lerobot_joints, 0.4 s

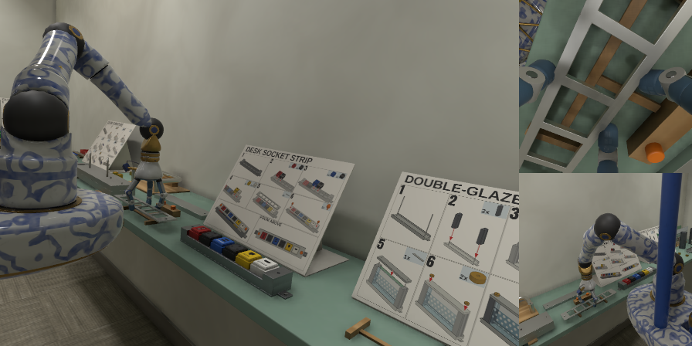R joints -86 50 -52 115 -122 -46 167, 350 298 36, 0 0 -100, 98 21 0, 64, tips 0 -50 147, 31 19 146, -28 19 146. Torso joints 542. Base. Camera 92 -790 338, 53 84 -15, 85 -52 10
{"j1.pos": -86.4, "j2.pos": 50.4, "j3.pos": -51.8, "j4.pos": 114.9, "j5.pos": -122.0, "j6.pos": -45.6, "j7.pos": 167.2, "grip.pos": 45, "thumb_x.pos": 0.0, "thumb_y.pos": -50.2, "thumb_z.pos": 146.8, "index_x.pos": 30.9, "index_y.pos": 18.7, "index_z.pos": 145.8, "middle_x.pos": -27.6, "middle_y.pos": 18.8, "middle_z.pos": 146.2, "t1.pos": 542.4, "forward.pos": 0.0, "left.pos": 0.0, "turn_left.pos": 0.0}

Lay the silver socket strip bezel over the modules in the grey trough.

{"j1.pos": -84.5, "j2.pos": 44.4, "j3.pos": -56.9, "j4.pos": 120.3, "j5.pos": -125.9, "j6.pos": -46.5, "j7.pos": 161.4, "grip.pos": 34, "thumb_x.pos": 0.0, "thumb_y.pos": -37.6, "thumb_z.pos": 145.6, "index_x.pos": 30.9, "index_y.pos": 11.6, "index_z.pos": 144.8, "middle_x.pos": -24.6, "middle_y.pos": 7.9, "middle_z.pos": 144.2, "t1.pos": 542.5, "forward.pos": 0.2, "left.pos": 0.2, "turn_left.pos": 0.0}
